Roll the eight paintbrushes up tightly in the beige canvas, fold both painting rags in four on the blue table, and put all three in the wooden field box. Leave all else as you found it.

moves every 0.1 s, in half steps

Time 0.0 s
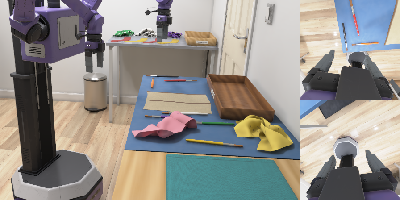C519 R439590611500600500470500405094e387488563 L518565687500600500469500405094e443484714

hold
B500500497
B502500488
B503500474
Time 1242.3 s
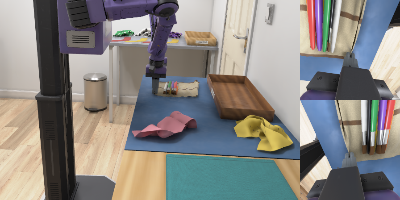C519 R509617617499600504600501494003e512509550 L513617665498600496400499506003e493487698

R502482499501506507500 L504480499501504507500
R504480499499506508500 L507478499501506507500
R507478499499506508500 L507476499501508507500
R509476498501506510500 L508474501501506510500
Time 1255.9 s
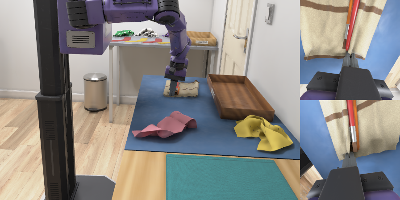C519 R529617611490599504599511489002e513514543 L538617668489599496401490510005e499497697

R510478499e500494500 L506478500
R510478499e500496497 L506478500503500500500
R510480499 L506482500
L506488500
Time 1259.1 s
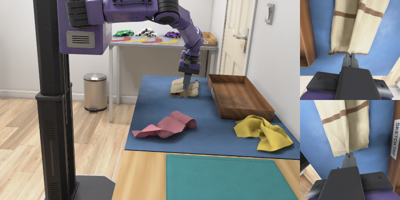C519 R545609609490599503599511489002e513515543 L553609666489599498401490510005e502498693

R514506498 L514506498
R511504498 L513504499
R509504498500500500500 L510502499
L504502499
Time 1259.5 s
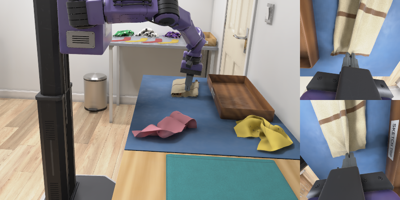C519 R547610609490599502599510489002e513516544 L555610666489599498401490510005e503500692

R503502500
hold
hold
hold
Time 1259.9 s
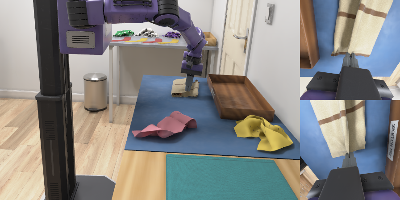C519 R547610609490599502599510489002e513516545 L555610666489599498401490510005e503500691

hold
hold
hold
hold
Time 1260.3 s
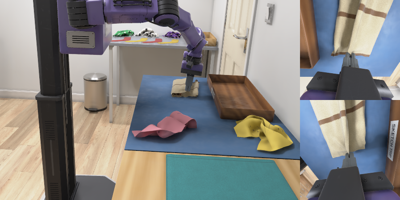C519 R547610609490599502599510489002e513516545 L555610666489599498401490510005e503500691

R502500499 L503500500
R506502498 L506502500e500508506
R509504498499500498500e501512502 L507506499500500497500
R513508499500500497500 L510508499
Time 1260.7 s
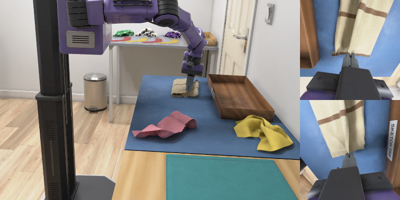C519 R548610609490599502599510489002e513517545 L556610666490599498401490510005e503501692

R514510498499500496500 L511510498500500497500
R514510498500500494500 L511510498500500497500
R511512498 L509512498500500494500
R507514499500500494500 L506514500
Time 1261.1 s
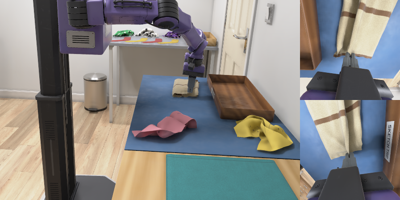C519 R550612609492600502599508489002e513519545 L558612666492600498401492510005e504502691

R506514500 L503514500500500494500
R503516500500500494500 L503516500500500494500
R503518500499500496500 L502516499
R502518499500500494500 L500516500499500496500
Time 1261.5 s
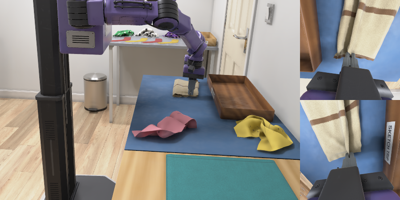C519 R551615609495600502599505489002e513520546 L558615666495600498401495510005e504503691

R500516500499500493500 L497516500499500493500
R497514500499500493500 L496514501498500491500
R496510501499500493500 L494510500499500493500
R497506500500500494500 L494506500500500494500
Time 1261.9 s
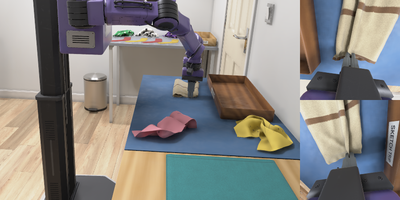C519 R551617609499600502599501489002e513520546 L558617666499600498401499510005e504503692

hold
R499502498
hold
L498500501
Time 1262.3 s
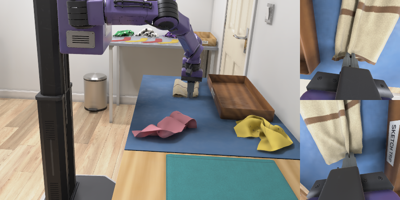C519 R550618609500600502599500489002e513519546 L557618666500600498401500510005e504503691

R500500500
hold
R500500500
R498500501 L498500501
R496500501 L496500501
R493500501 L491500502
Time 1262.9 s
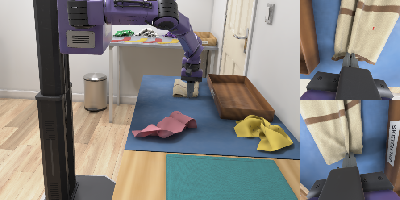C519 R550618609500600502599500489002e513519546 L557618666500600498401500511005e504503692

R490500501 L489500502
R490500501 L487500501
R490500501 L487500501
R490500501 L487500501
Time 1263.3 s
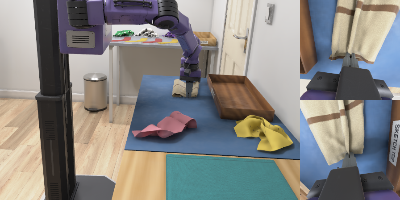C519 R549618609500600502599500489002e513519546 L555618666500600498401500510005e503502692

R492500499 L487500501
R492500499 L486500502
R490500501 L486500502
R490500501 L486498502
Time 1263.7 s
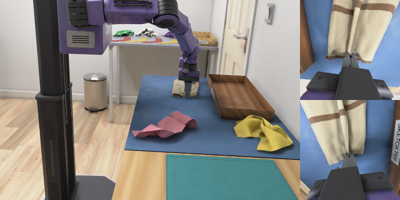C519 R547618609500600502599500489002e513518545 L553618667500600498401500511005e502501693

R490500501 L487498501
R490500501 L487500501
R491500502 L489500502
R493500501 L490500501
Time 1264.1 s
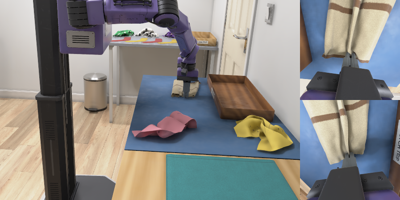C519 R546618609500600502599500489002e513517545 L551618667500600498401500510005e502499693

hold
L497500500
hold
hold
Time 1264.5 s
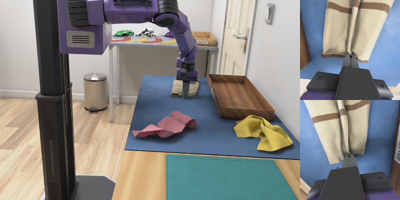C519 R545618609500600502599500489002e513517545 L550618667500600498401500510005e502499693

R498500501 L498500501
R496500501 L497500500
R493500501 L493500501
R492500499 L491500502
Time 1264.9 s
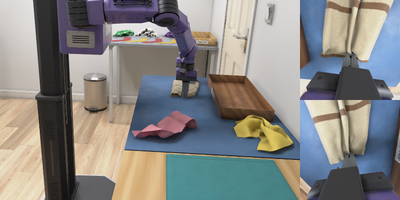C519 R544618609500600502599500489002e513517545 L549618667500600498401500511005e502499693

R492500499 L490500501
R490498501 L490500501
R489498499e501500492 L490500501
R489498499 L489500502
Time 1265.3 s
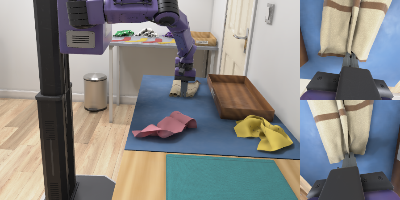C519 R543618609500600502599500489002e513516545 L548618667500600498401500511005e501498693

R489500499 L489500502
R490500501 L489500502
R490500501 L490500504
R492498499 L491500502
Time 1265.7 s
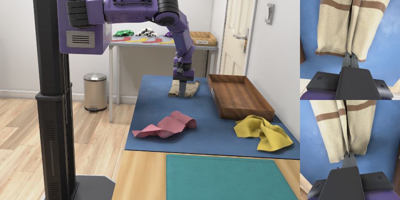C519 R541618610500600502599500489002e513516544 L546618668500600498401500511005e501497694

R492498499 L493500501
L494498500
L496498501
hold
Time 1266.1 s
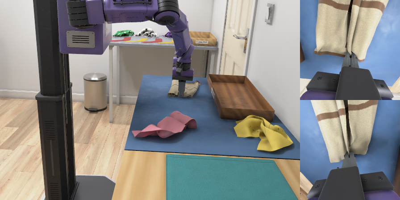C519 R540617609500600502599500489002e513515544 L545618668500600498401500510005e500496694

hold
hold
hold
hold
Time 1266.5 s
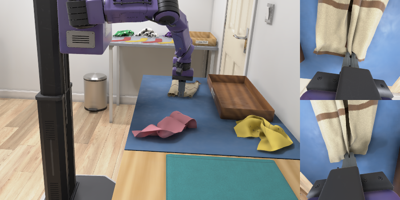C519 R540617609500600502599500489002e513515544 L545618668500600498401500511005e500496694

hold
R503500500 L502500499
R506500500 L506500498
R510500499 L509500498
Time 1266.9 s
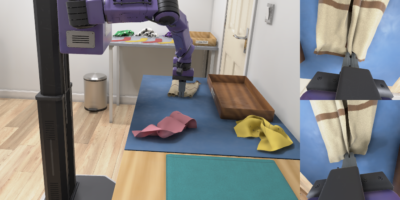C519 R541617610500600502599500489002e513515544 L545618668500600498401500510005e500497694

R514500498 L511500498
R516500497 L514498498
R517500498 L514498498
R517500498 L514498498
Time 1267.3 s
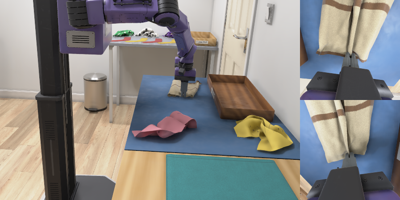C519 R543617609500600502599500489002e513516544 L548618667500600498401500510005e501497694

R517500498 L513500497
R514502498 L511500498
R511502498500500500510 L511500498500500500510
R509500498500500500507 L507498499500500500505
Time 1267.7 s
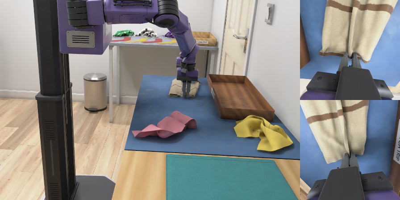C519 R546618609500600502599500489011e513517545 L550618667500600498401500510015e501499693

R507498499500500500504 L507496499
R507496496 L508496501
R508494493500500500503 L511494504
R508488491 L511488506500500500510
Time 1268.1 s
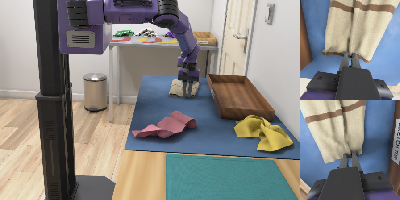C519 R547617609500600502599500489015e513517545 L551617667500600498401500510013e502499693

R505482488500500500503 L509482508500500500506
R500474484 L512476508
R494470484500500500503 L517472507497500500503
R491468484 L520470504
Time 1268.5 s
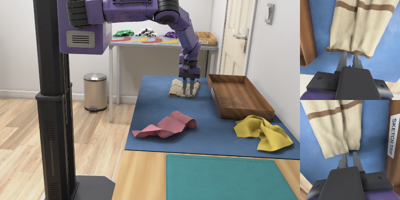C519 R547613606500600502599500490021e513514542 L554613669500600497401500511022e501498694

R488468484502500499504 L523472502497500500503
R487468482e498474470 L524474500
R484470482501500502505 L526476496500500500505
R484472485501500502500 L524478495500500500500
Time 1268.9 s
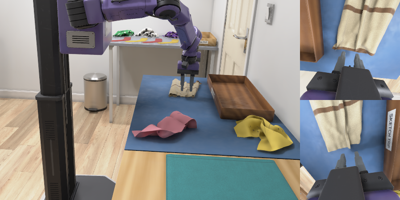C519 R545608603500600503599500489030e513509537 L558609669500600497401500511030e500497695

R485476489 L523480493
R489484494
L507494499
hold
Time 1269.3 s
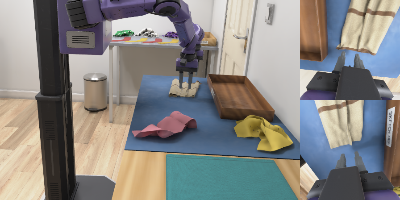C519 R543605602500600503599500489030e513506535 L560607668500600497401500511030e501497694

hold
R498498501500498500500
R497498503499496498503
R493496504497494497500
R488494508495490494503
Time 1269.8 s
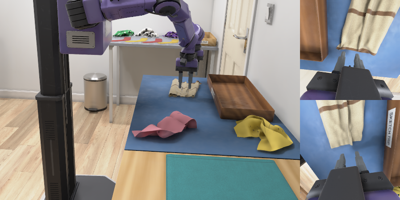C519 R543605602501600503600499491033e513506535 L560607668500600497401500510030e501497694

R484492512492486494500
R481490514491482492505
R475488517488478492500
R472488519486474491505
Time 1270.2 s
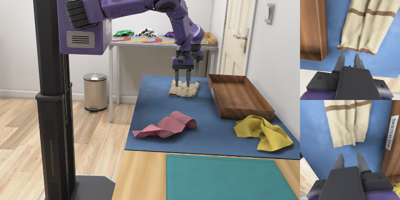C519 R540603604504600499600496499041e512503539 L560607668500600497401500510030e501497694

R469490522485472489500
R470490523484470488505e493484538
R473492524484470488500
R473492524484470488505
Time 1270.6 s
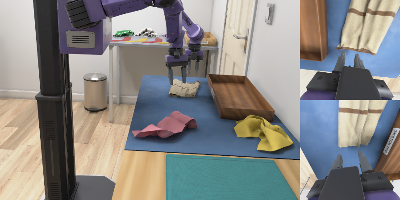C519 R535601608513599490598489519051e511500546 L560606668500600497401500510030e501497694

R474492525484470488500
R474494525484470488505
R475496527484470488500
R477496525484470488505
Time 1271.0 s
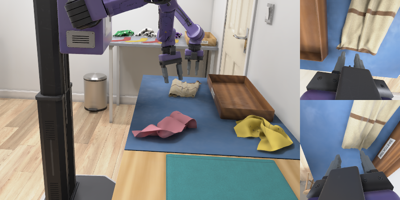C519 R530600612522596484592484537061e508498554 L560607668500600497401500510030e501497694

R478498527484470488500 L500500497
R480498526487470488504e487500540 L501500492
R481498527487470488500e494512532 L501500486
R483498526485470489504e498522525 L502500477498500501500e505506496
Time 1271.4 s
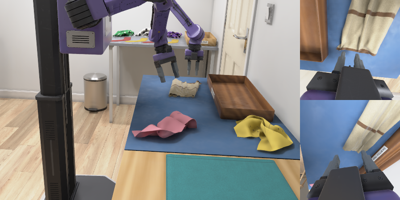C519 R527600617533593481582482554070e506497561 L560607667500600497401500510030e501497693

R482500529484470488500e500530524 L503502470
R484504530484470488504e501538523 L504502465
R485506534485470486500e501542523 L503502463
R483508536485470486503e500546527 L503502460499500498500
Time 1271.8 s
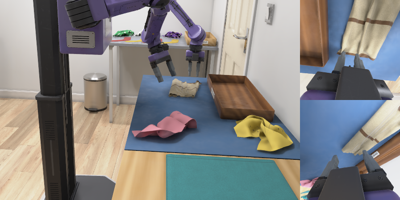C519 R524600622543588479570482569078e506503565 L561607662499600496401500510030e502498691

R485510537484470488500e497548530 L503502460
R483512539484470488504e495550528 L503502460499500498503
R486514539484470488500e494552527 L503502463
R487516537485468486504e494556524 L503504463
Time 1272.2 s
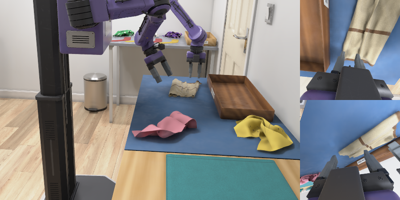C519 R521602628552583480556485582085e505512570 L561607655500600495401501510033e504498687

R489518536485470486500e496566517 L503504460
R491520535485470486503e497580505 L503504460
R494522532484470488500e494586505 L503502460
R494522529485470489500e493584498 L504502465
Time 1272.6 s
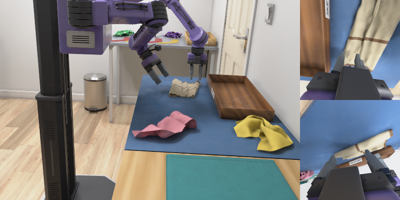C519 R520605634562577483539489591092e505524572 L562608649500600495401501510033e506499683

R496516520491478492500e495586486 L502502475
R498508510e496590471
Re493594464
R500502500e484596463 L500500497
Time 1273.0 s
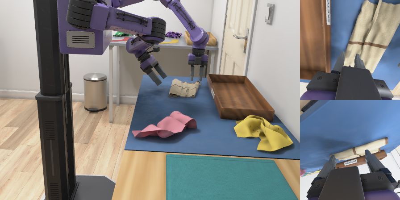C519 R519607637566574486530492595092e504539568 L562608646500600495401501510033e507499681

Re475596469
Re467596471
Re459592474
R500502500499498498500e455582481 L499500498
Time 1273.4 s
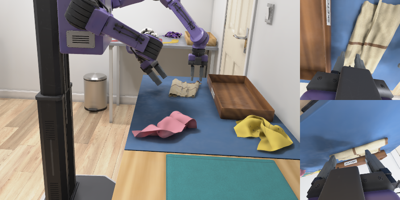C519 R519607637566574486530492595092e499555563 L562608645500600495401501510033e507499681

R501510504495490494500e468552494 L501502489
R502520511489482491500 L500504476
R503528516488478489500 L502504466498500501500
R503530516489478491500 L503504463
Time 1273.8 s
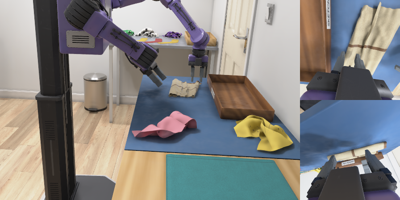C519 R519610638569572487524495597092e495561563 L562609643500600495401500510033e508500679

R505530512491480492500 L502506466
R505526509493484492500 L501506470
R505520506496488495500 L500506479
R501514504497492497500 L498504486
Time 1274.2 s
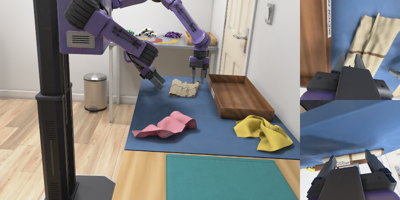C519 R520615640574567491512499599092e495559565 L563610637499600495401500510033e509501676

R501508502 L499504493
hold
R500500500
hold
hold
